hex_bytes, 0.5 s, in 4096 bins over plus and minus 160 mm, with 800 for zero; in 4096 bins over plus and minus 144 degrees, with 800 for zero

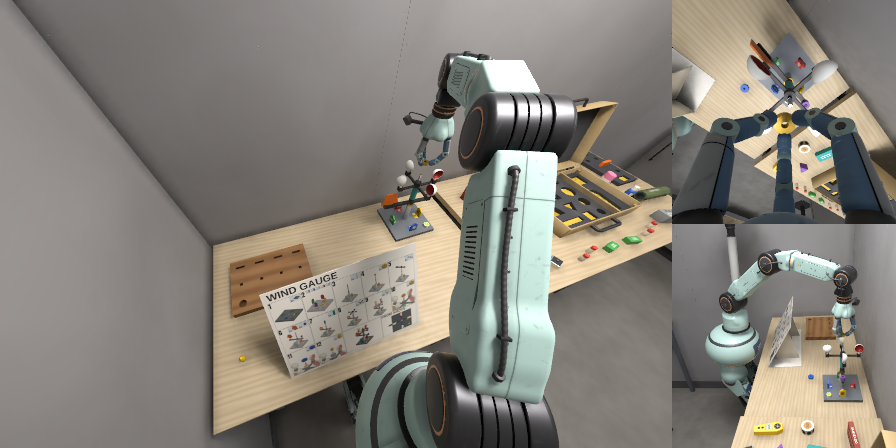R 296 446 627, 0 100 -1, 83 1 56, 21, tips 0 -18 146, 17 9 146, -16 10 146. Base. Camera 771, 0 78 62, 100 0 0

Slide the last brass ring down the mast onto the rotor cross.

81F8618E67FE802803F488008008007F780E808800800800800800800
